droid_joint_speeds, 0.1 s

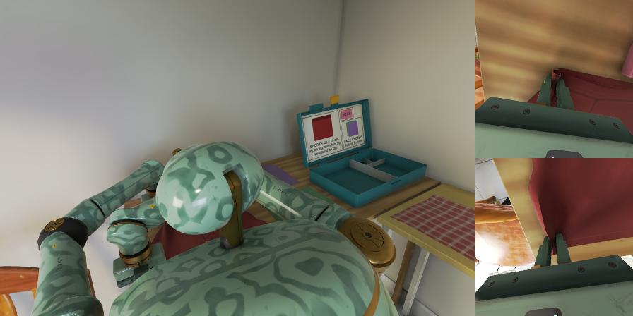R joints 131 -19 -95 86 -103 97 -111, 397 173 14, 1 0 -100, 9 -100 0, 12. L joints 116 20 -85 73 123 -114 95, 680 110 16, 9 1 -100, 7 -100 0, 12. Torso joints 86. Base. Camera -76 77 544, 86 -31 -40, -37 -93 -8

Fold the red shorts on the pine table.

[0.00, 0.04, 0.00, 0.05, 0.00, -0.01, 0.02, 0.90, 0.00, -0.01, 0.00, 0.00, 0.00, 0.00, 0.00, 0.90, 0.000, 0.000, 0.000, 0.00]
